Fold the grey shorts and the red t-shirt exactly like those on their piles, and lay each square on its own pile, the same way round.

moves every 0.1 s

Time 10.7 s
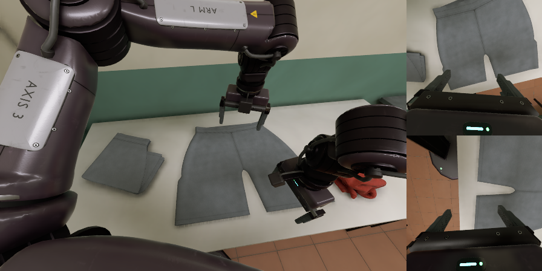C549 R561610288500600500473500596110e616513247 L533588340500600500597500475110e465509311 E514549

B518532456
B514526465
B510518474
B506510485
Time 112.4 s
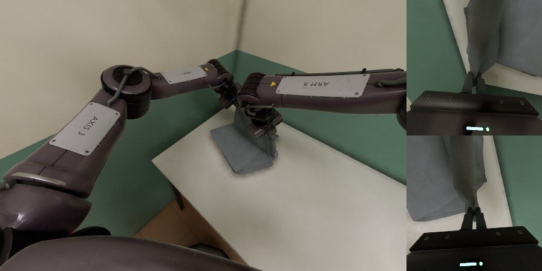C549 R569616353546585526578447533007e578524286 L547616402548578540425561473008e460545321 E514549

R492503495498501498500e482500505 L490503495500500499500
R492504494e488501503 L491504494501500499500
R492505495 L492505494501500499500
R493506495501500499500 L492505494501500499500
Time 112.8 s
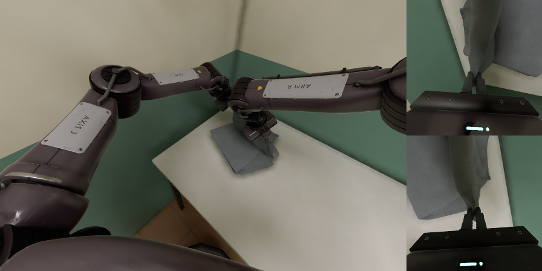C549 R565618352549584523577446534007e573523287 L543618400550577540426562473008e455545321 E514549

R493507495 L492507495501500499500
R492507495500500499500 L492507495501500499500
R492507496 L492507496501500499500
R493507496 L492507495501500499500
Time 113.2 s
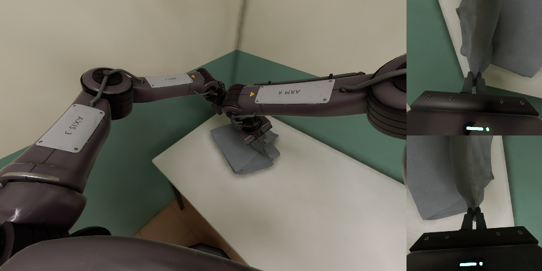C549 R562622350550584523577445534007e571526289 L540622399551576541427563474008e450547322 E514549

R494507495501500499500 L493507495501500499500
R494507495 L494507496501500499500
R495507496 L494507496
R496506497 L495506497
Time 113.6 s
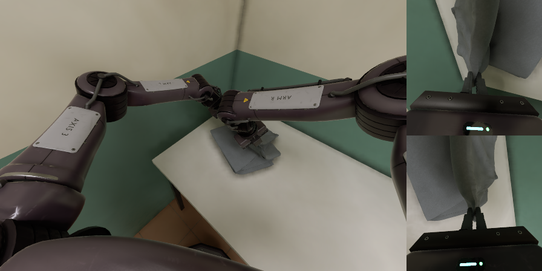C549 R559625349550583523576445534007e569528290 L537625398552575542428564475008e446548322 E514549

R496505497 L496505497501500499500
R497503497 L497503497
R499501497
hold
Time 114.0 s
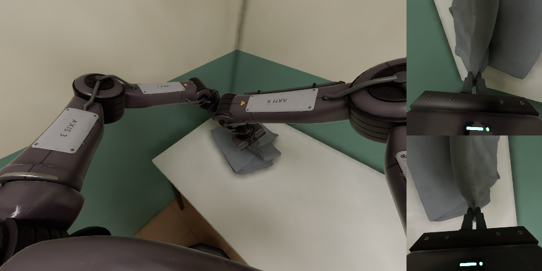C549 R558627348550583523576444534007e568529290 L535627397552574542428565475008e444550322 E514549

hold
hold
R500499499500500499500
hold
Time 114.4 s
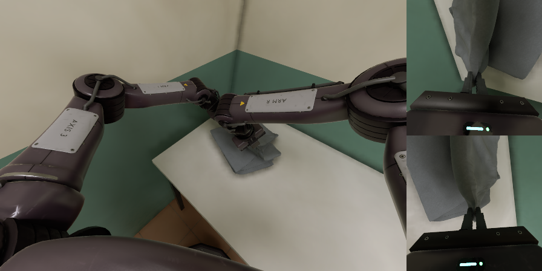C549 R558627348551583523576444534007e568529290 L535627397552574542428565475008e444550322 E514549

L501499499
hold
hold
hold
hold
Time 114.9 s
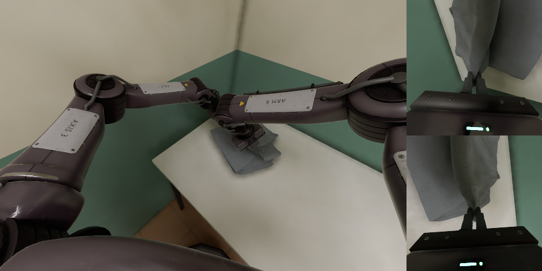C549 R558627348551583523576444534007e567529290 L536627397552574542428565475008e444550322 E514549

R499502497501500500500 L498501498
R496505496 L495505497
R494508496501500499500 L493508496501500499500
R493509496 L493509495
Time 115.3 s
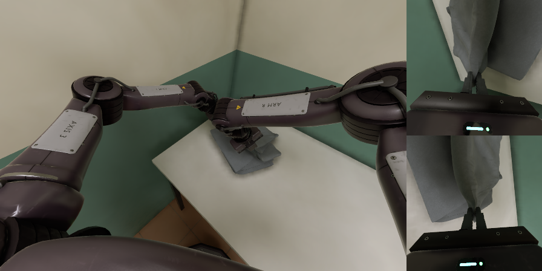C549 R556630347551582524575443533007e566531291 L534630396553573542429566475008e442551322 E514549

R493510494501500499500 L492510495501500499500
R492510494502499499500 L492509496502500498500
R491511494 L491510495
R491511494501500499500 L490511494502500499500
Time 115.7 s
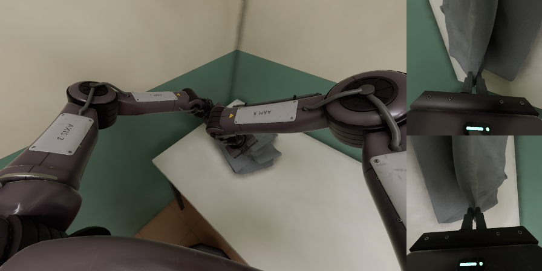C549 R552635345552581526575442533007e563534292 L530635395554572544430567477008e438554321 E514549

R491511494502500499500 L490510494502500498500
R490510494502500499500 L490510495
R490509494501500499500 L490510495501500499500
R491509494501500498500 L490509494502500499500
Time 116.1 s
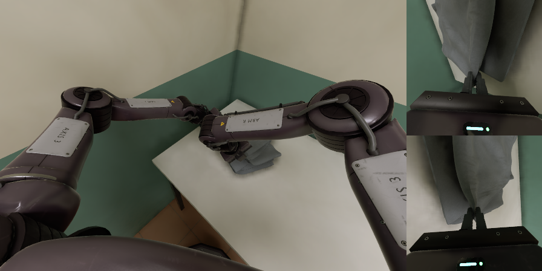C549 R548640344554580528573440531007e559538293 L526640393556570545431569478008e434556320 E514549

R492509494e485508501 L490508494
R491507494501499499500 L491507494501500499500
R491506495 L492506495501500498500
R492506495501500499500 L492505495
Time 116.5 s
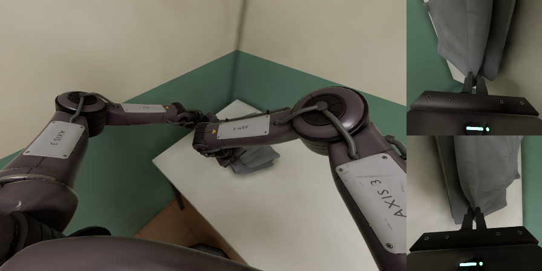C549 R544644342555579529572438531007e554541293 L522644391557568546433571479008e430559319 E514549

R493505495 L494505495
R494504495 L494504496
R495503496500500499500 L495503496501500499500
R496502496 L496502496
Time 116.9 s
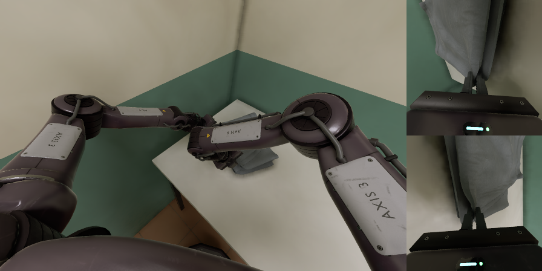C549 R541646341556578529571437531007e551544293 L519646390558567547433572479008e427560318 E514549

hold
L499499498
hold
hold
R497500497 L497499498
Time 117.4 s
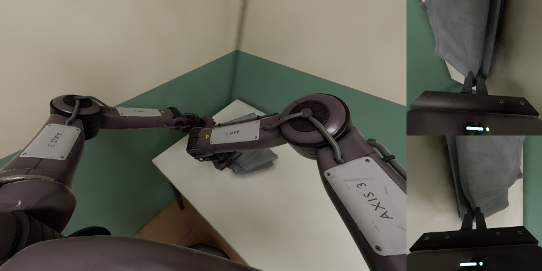C549 R541646340556578529571437531007e550544293 L519646390558567547434572479008e426560317 E514549

R494500496 L494500496
R492501495501500500500 L491501495
R491501494 L491501495
R491501495 L492501495
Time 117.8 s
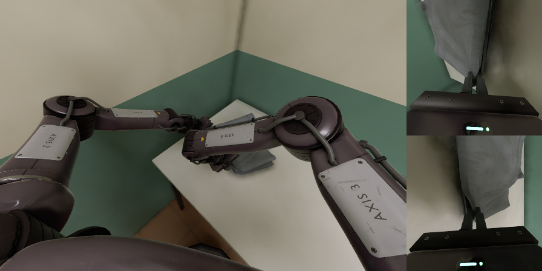C549 R537647339556577530571437530007e548545293 L515647388558567547434572479008e423560316 E514549

R493501496 L493501495
R496500496500500501500
hold
R501499499
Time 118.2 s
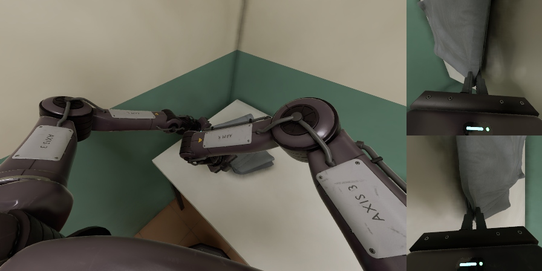C549 R536647338555578530572437530007e547546293 L514647388558567547434572479008e422560316 E514549

hold
hold
R500500499500500500505
R501499499500500500503 L500499499500499501505
R501499498500500500513 L500499499500499501512
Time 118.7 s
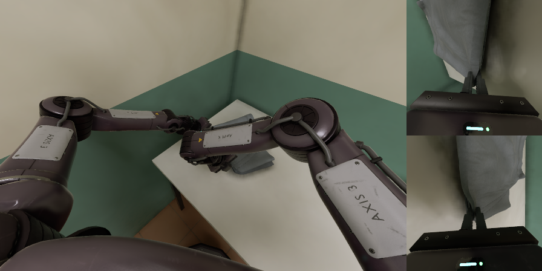C549 R536647338555578529572437530012e547546293 L514647388557567547433572479008e422560316 E514549

hold
R500498499
L501498499
R501499499501500500513 L501497499501501500510
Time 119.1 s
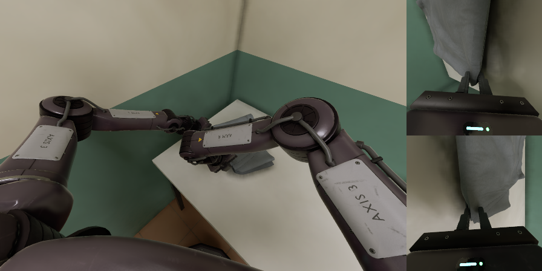C549 R535647338556578530572437530027e547546293 L514647388557567547433571479027e422560316 E514549

hold
R501499498500500500500 L500498499500500500500
hold
R501498499
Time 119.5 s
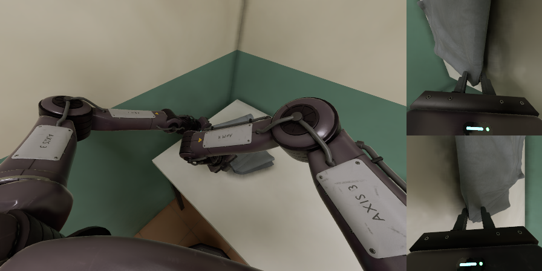C549 R536647338556578530572437530030e547546293 L513647388557567547433572479030e422560316 E514549

L501499498
hold
hold
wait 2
R499499498 L499498498
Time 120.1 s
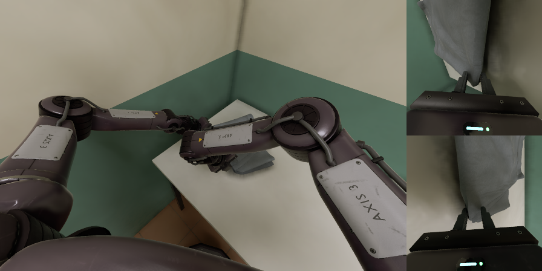C549 R536647338556578530572437530030e547546293 L513647388557567547433572479030e422560316 E514549

R497498497501500501500 L498497497
R496496497501500502500 L496496496e500496501
R497495497501499502500 L496496496
R496494496501499502500 L497495496
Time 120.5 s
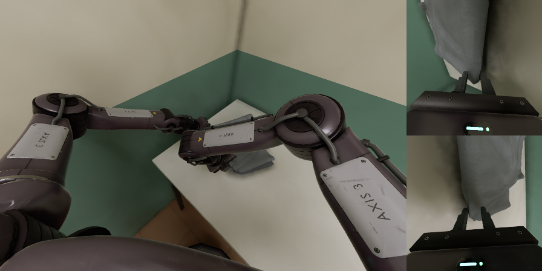C549 R534645337553579531573439530030e548544293 L512645386557567547433572479030e420558316 E514549

R496493496502499502500 L496494495
R496493496502499502500 L496492495500500499500
R497492496501500502500 L496492495
R498491496501499502500 L497492495
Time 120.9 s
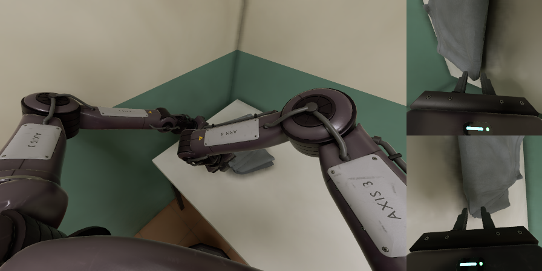C549 R532642336551579533575440529030e550542293 L510642385558567547434572479030e417556314 E514549

R499490497501499503500 L498491496500500501500
R501489497499498505500 L499489497498500503500
R503488496497497506500 L500487497497500506500
R506487494497496507500e525484498 L500486496496499508500
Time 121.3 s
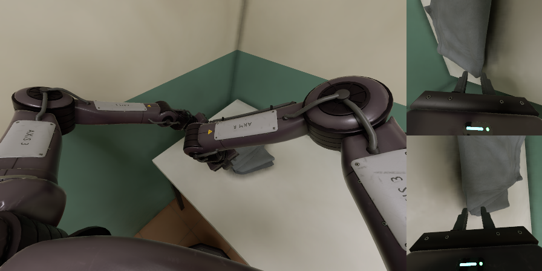C549 R532637335543584533578446534030e556537293 L509638384554571545430567477030e416553314 E514549

R507485492496496507500e528482496 L500485496496499508500
R509484489496496507500e532483494 L501484495496500507500
R510484488496496507500 L502483495496500507500
R512483487496496507500 L502482495496499507500
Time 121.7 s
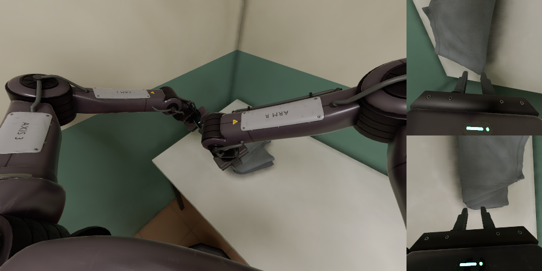C549 R536630331532590531580457541030e570529290 L509631382545579541423558472030e419546316 E514549

R513483486497497507500 L503482495497499507500
R515483485497497506500 L503482495497499507500
R515483484497497506500 L503481495496499507500
R515483484497497506500 L503481495497500506500
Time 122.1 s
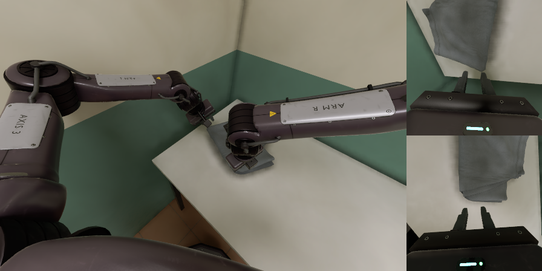C549 R542623325522594528582467547030e585523284 L510623381536586537418548469030e424540317 E514549

R514484485497497506500 L503483495497500506500
R514484486497497505500 L503484496497499505500
R513486486497497504500e524492481 L504484496497499504500e516486503
R511487487498498504500 L503486497498500504500e515488502
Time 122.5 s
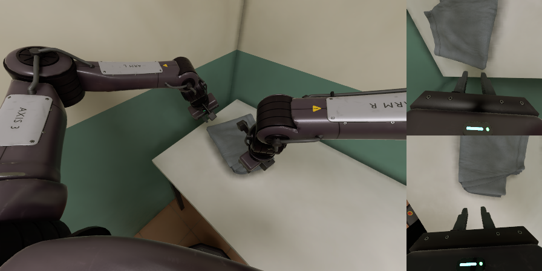C549 R547617319513596525582475552030e598520275 L511616379530589533415541466030e428535318 E514549

R509489489498499503500 L502488497499500504500
R506494494 L500493497
R502498498
R500499499500500500500 L499500499
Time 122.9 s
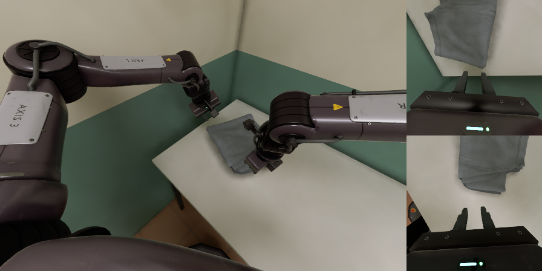C549 R549615317511597524582478553030e602519271 L511614379527590533414538466030e431532318 E514549

R499499499
hold
hold
B500498499
B499494496
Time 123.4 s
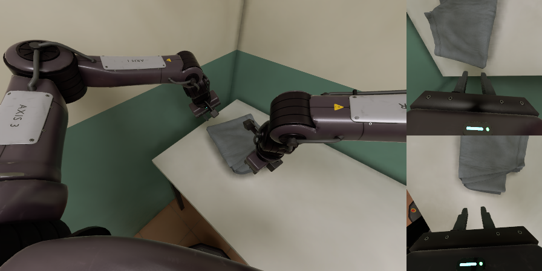C549 R549614317511597524582478553030e603519271 L512614379527590533414538466030e431532318 E514549

B497487492
B495480487
B493473483
B491467479
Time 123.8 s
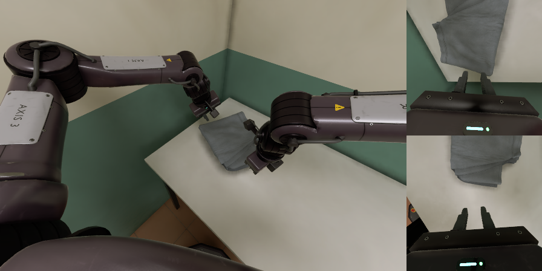C549 R550614316511597523582478553030e604519270 L512614379528590533414539466030e432532317 E514549

B490461475
B489455471
B487451468
B486447466
